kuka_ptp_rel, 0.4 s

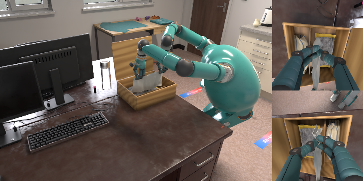R joints 151 26 -90 81 115 -94 -48, 456 86 185, 10 -17 -98, -65 73 -19, 0, tips 0 -6 145, 12 5 146, -12 3 146. L joints 133 72 -83 86 -74 86 -4, 607 213 189, 16 -12 -98, 65 -74 20, 0, tips 0 6 145, 12 -3 146, -12 -4 147. Torso joints 321. Base. Camera 462 1430 810, 11 -85 -51, -99 -13 1

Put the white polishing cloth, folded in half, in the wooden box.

R: PTP_REL {A1 -1.34, A2 -1.06, A3 -0.69, A4 0.36, A5 -1.04, A6 0.67, A7 1.24}
L: PTP_REL {A1 -1.76, A2 0.86, A3 -0.25, A4 2.44, A5 -1.50, A6 -2.56, A7 0.96}
